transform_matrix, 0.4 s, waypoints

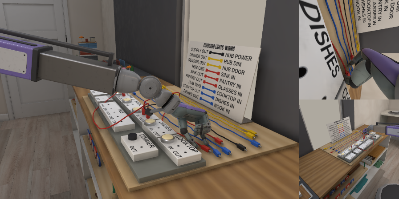R 704 -492 866, -1 -62 -79, 100 -2 0, 12, tips 15 25 122, 15 67 123, 6 37 87, -9 31 78, -18 32 70. Base. Camera 224 -963 1212, 51 81 -30, 84 -54 -1
matrix: 0.014 1.000 -0.014 0.704 0.788 -0.020 -0.616 -0.492 -0.616 -0.003 -0.788 0.866; gripper: 0.012; thumb: 0.015 0.025 0.122; index: 0.015 0.067 0.123; middle: 0.006 0.037 0.087; ring: -0.009 0.031 0.078; little: -0.018 0.032 0.070
base: 0.000 0.000 0.000

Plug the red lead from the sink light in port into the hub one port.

matrix: 0.006 1.000 -0.003 0.700 0.792 -0.006 -0.611 -0.506 -0.611 0.001 -0.792 0.864; gripper: 0.006; thumb: 0.015 0.031 0.122; index: 0.016 0.062 0.122; middle: 0.007 0.036 0.087
